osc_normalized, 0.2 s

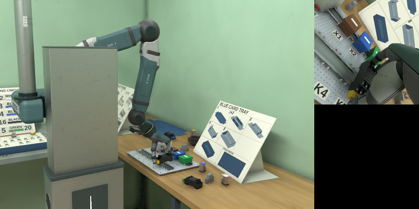R -40 -384 47, -19 -4 -98, -3 -100 4, 53, tips 14 1 124, 15 92 125, 6 45 62. Base. Camera -1182 362 556, 83 -52 -19, -52 -85 2

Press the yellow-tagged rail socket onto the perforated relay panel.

[0.002, -0.003, 0.024, 0.000, 0.000, 0.000, 0.21, 0.000, -0.012, 0.000, -0.002, 0.014, -0.001, 0.000, 0.000, 0.000, 0.000, 0.000, 0.000]
